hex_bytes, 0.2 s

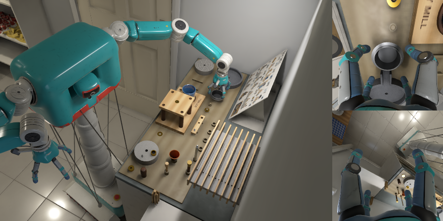R -384 906 525, 0 100 0, 61 0 79, 126, tips 0 -73 123, 72 0 123, 0 72 123, -72 0 123. L 311 1208 1192, 0 100 0, -95 0 -30, 98, tips 0 56 123, 55 0 123, 0 -55 123, -56 0 123. Base. Camera 1279, 1 76 65, 100 -1 0

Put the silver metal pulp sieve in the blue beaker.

80080080080080080000080080080080080080080080080080080080080D80E89F80280D8003C88007D28007E480080080081C80081C800800800800800
